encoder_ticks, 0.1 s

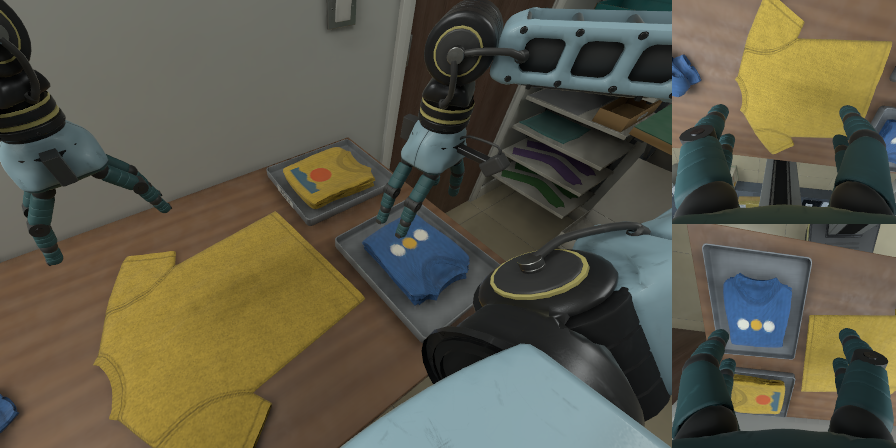R joints 45 124 -31 134 -60 86 112, 281 -383 237, 0 0 -100, 0 100 0, 112, tips 19 -66 131, 19 66 131, -19 66 131, -19 -66 131. L joints 110 3 -94 59 -71 98 -34, 521 -15 266, 0 0 -100, 0 -100 0, 112, tips 19 66 131, 19 -66 131, -19 -66 131, -19 66 131. Torso joints 678. Base. Head -42 47. Camera 112 -57 558, 51 -45 -73, -67 -74 0
2556,3463,1696,3578,1364,3028,3319,112,19,-66,131,19,66,131,-19,66,131,-19,-66,131,3299,2081,977,2714,1236,3160,1663,112,19,66,131,19,-66,131,-19,-66,131,-19,66,131,678,0,0,2048,1571,2583

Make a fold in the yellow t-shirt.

2555,3463,1698,3579,1364,3029,3322,112,19,-66,131,19,66,131,-19,66,131,-19,-66,131,3299,2084,977,2717,1237,3159,1663,112,19,66,131,19,-66,131,-19,-66,131,-19,66,131,678,0,-33,2044,1571,2583
